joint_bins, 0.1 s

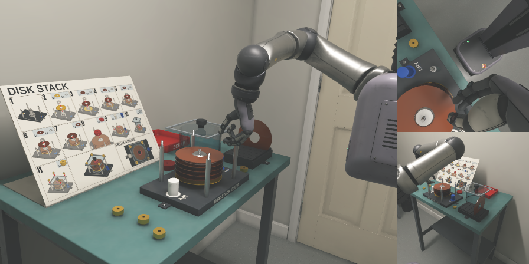R joints 117 19 80 114 102 83 86, 408 43 165, 74 2 -68, -67 -13 -73, 12, tips 12 27 104, 20 52 105, 5 52 105, -8 34 55. Torso joints 767. Base. Camera 48 738 388, 52 -81 -27, -84 -55 5

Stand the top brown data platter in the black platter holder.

122 126 120 129 117 120 138 38 128 128 128 128 128 128 128 128 128 128 128 128 128 128 128 128
